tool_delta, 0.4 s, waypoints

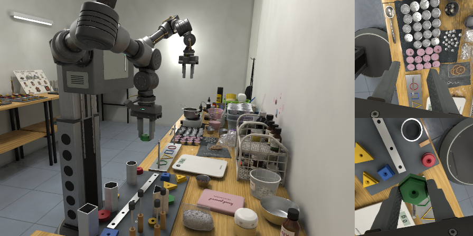R -110 283 865, 0 100 0, -90 0 43, 37. L 66 91 1444, 0 100 0, 87 0 -49, 40. Base. Camera 461, 1 24 97, 100 -4 0

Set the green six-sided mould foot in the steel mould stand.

R396497508500500476490 L500500500 B500500500
